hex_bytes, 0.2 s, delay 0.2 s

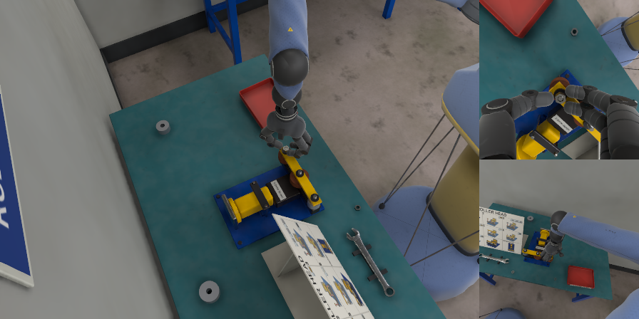R 54 1064 659, 0 100 -1, 93 0 -37, 17, tips 0 -21 159, 15 19 160, -15 19 160. Base. Camera 1182, -7 86 51, 100 8 0

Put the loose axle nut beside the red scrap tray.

80480B802808803C87E21800800800800800800800800800800800800
